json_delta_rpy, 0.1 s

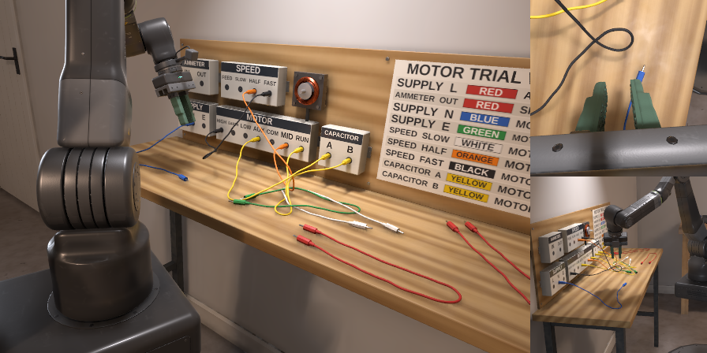R 369 379 980, 20 -33 -92, -85 -52 0, 23. Base. Camera -32 -545 1187, 55 76 -34, 82 -57 5

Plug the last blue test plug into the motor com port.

{"arm": {"position": {"x": -5.3, "y": -0.2, "z": -11.5}, "rotation": {"roll": 0.5, "pitch": 0.3, "yaw": -3.8}}}
